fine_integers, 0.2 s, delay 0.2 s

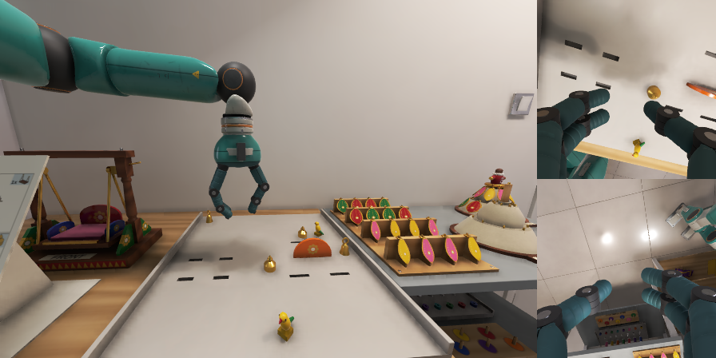R 363 -407 328, 1 1 -100, -65 76 0, 29, tips 0 -24 145, 12 23 146, -12 23 147. L 376 361 153, 0 0 -100, 90 -44 0, 34, tips 0 26 145, 12 -25 146, -12 -25 146. Base. Head 46 11. Camera 173 67 285, 68 70 -20, 72 -70 0
36261,-40694,32779,-10791,29339,103,2936,0,-2366,14530,1152,2269,14634,-1151,2291,14673,37641,36092,15276,-26650,-16586,-17,3364,0,2607,14545,1151,-2459,14633,-1152,-2477,14612,0,0,0,7985,2002

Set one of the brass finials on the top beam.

36251,-40687,32742,-10792,29339,112,2979,0,-2386,14564,1151,2302,14643,-1152,2325,14682,40832,31439,8718,-28389,-13425,-161,3418,0,2604,14547,1151,-2493,14641,-1152,-2512,14621,7,-2,0,7956,2002
